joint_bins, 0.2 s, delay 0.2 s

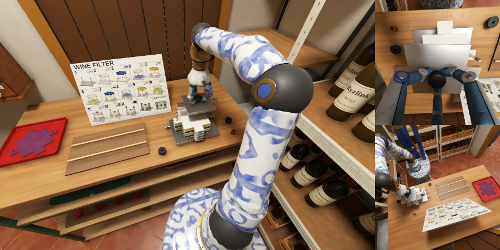R joints 47 25 55 82 -20 83 -51, 515 -59 172, 0 1 -100, 51 86 1, 21, tips 0 -20 145, 15 8 145, -16 9 145. Torso joints 419. Base. Camera 16 129 592, 65 -18 -74, -27 -96 0

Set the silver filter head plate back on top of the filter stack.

128 127 128 128 128 128 128 12 128 128 128 128 128 128 128 128 128 128 128 128 128
